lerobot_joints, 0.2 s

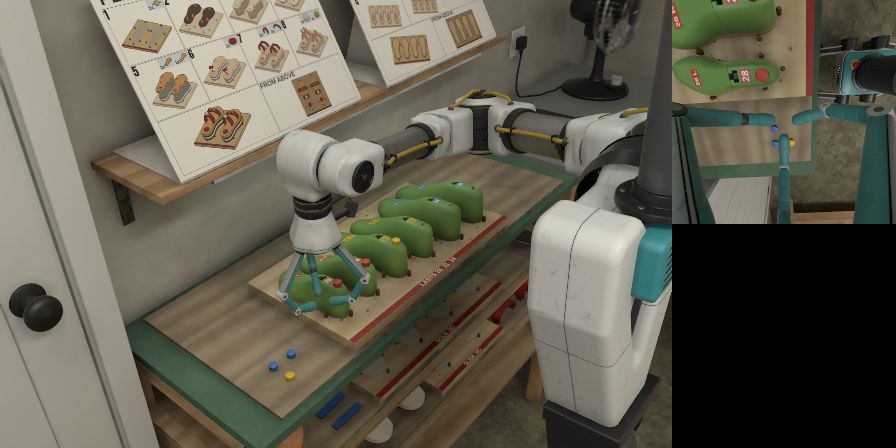R joints 80 25 -82 120 81 -99 -53, 469 17 83, 0 -1 -100, -84 55 0, 26, tips 0 -20 168, 16 9 167, -16 10 168. Torso joints 319. Base. Camera -148 606 785, 59 -61 -53, -74 -67 -5
{"j1.pos": 80.2, "j2.pos": 25.1, "j3.pos": -81.6, "j4.pos": 120.4, "j5.pos": 80.8, "j6.pos": -99.0, "j7.pos": -53.0, "grip.pos": 15, "thumb_x.pos": 0.0, "thumb_y.pos": -19.6, "thumb_z.pos": 167.6, "index_x.pos": 16.2, "index_y.pos": 9.3, "index_z.pos": 167.5, "middle_x.pos": -16.5, "middle_y.pos": 9.7, "middle_z.pos": 167.8, "t1.pos": 318.9, "forward.pos": 0.0, "left.pos": 0.0, "turn_left.pos": 0.0}

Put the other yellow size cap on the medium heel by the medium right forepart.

{"j1.pos": 78.1, "j2.pos": 16.5, "j3.pos": -85.4, "j4.pos": 114.1, "j5.pos": 76.5, "j6.pos": -96.2, "j7.pos": -53.0, "grip.pos": 15, "thumb_x.pos": 0.0, "thumb_y.pos": -19.8, "thumb_z.pos": 167.7, "index_x.pos": 15.7, "index_y.pos": 8.7, "index_z.pos": 167.3, "middle_x.pos": -17.2, "middle_y.pos": 9.6, "middle_z.pos": 168.1, "t1.pos": 318.1, "forward.pos": -0.1, "left.pos": 0.1, "turn_left.pos": 0.0}
